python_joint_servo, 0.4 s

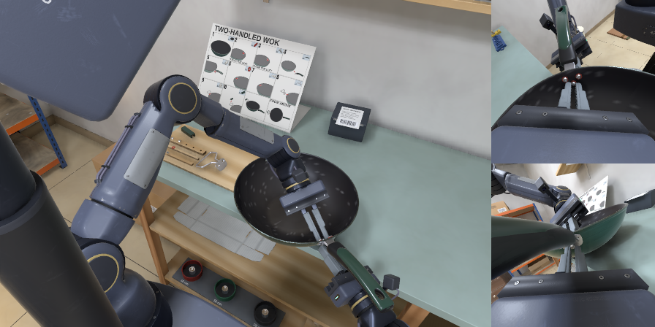R joints 72 72 40 120 63 40 18, 424 -129 55, 54 84 7, 81 -50 -29, 7. L joints -5 64 15 78 25 62 37, 448 -104 68, -44 -72 -54, -66 66 -35, 8. Torso joints 527. Base. Camera -70 -199 746, 64 38 -67, 51 -86 0
right.servo_j([1.251, 1.249, 0.707, 2.096, 1.098, 0.698, 0.313])
right.gripper.move(0.007)
left.servo_j([-0.086, 1.114, 0.263, 1.358, 0.445, 1.090, 0.640])
left.gripper.move(0.008)
torso.move(0.527)
base.move(0.000, 0.000, 0.000)

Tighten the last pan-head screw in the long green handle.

right.servo_j([1.250, 1.248, 0.708, 2.096, 1.100, 0.696, 0.313])
right.gripper.move(0.004)
left.servo_j([-0.087, 1.116, 0.262, 1.358, 0.445, 1.089, 0.641])
left.gripper.move(0.023)
